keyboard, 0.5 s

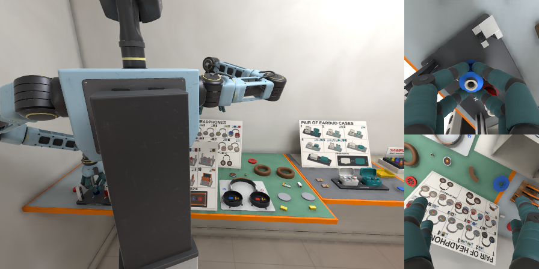R 45 211 937, 0 100 0, -93 0 -37, 112, tips 19 -66 131, 19 66 131, -19 66 131, -19 -66 131. L -506 543 740, -4 100 0, 61 2 79, 3, tips 19 8 129, 19 -11 129, -19 -9 129, -19 9 129. Base. Camera 590, 0 35 94, 100 0 0

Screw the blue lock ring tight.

L> s1 k3 e57 x3
